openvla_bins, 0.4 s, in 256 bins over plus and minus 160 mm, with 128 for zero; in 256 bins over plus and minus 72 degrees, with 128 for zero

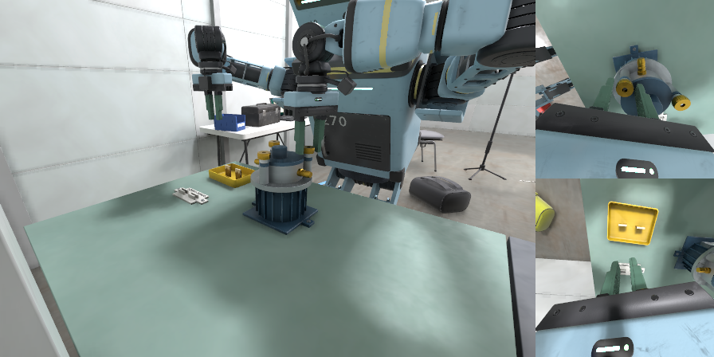R -164 -196 761, 1 93 37, 92 13 -37, 18. L 93 -71 558, 0 93 36, -89 16 -42, 38. Base. Camera 311, -1 -93 -36

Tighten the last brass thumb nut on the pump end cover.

128 128 128 128 128 128 41 128 128 128 128 151 137 36 128 128 128
